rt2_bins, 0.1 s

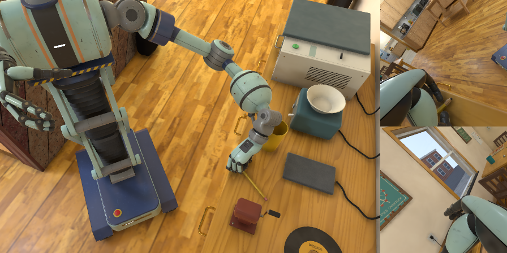R 440 -5 1373, 44 89 -15, 90 -44 0, 96, tips 15 -12 123, 21 106 124, 4 106 125, -13 107 122. L 544 433 897, 24 4 -97, -15 99 0, 10, tips 17 -29 107, 18 -64 107, 6 -44 74, -10 -40 66. Camera 862 89 1762, -53 24 -82, 40 92 1

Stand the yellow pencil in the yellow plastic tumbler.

0 128 128 128 128 128 128 0 128 128 128 128 128 128 128 128 128 128 128 128 128 128 128 128 128 128 237 128 125 128 128 130 128 128 128 128 128 128 128
